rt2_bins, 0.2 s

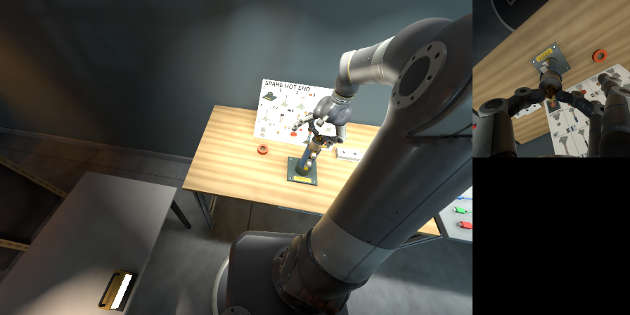R 522 -123 1053, 0 0 -100, 69 72 0, 17, tips 0 -22 158, 30 95 176, 0 18 161, -30 96 176. Base. Head 4 55. Camera 12 162 1605, 58 4 -82, 7 -100 0

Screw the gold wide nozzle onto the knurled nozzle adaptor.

0 128 128 128 128 128 51 251 128 128 128 128 128 128 128 128 128 128 128 128 128 128 128 128 128
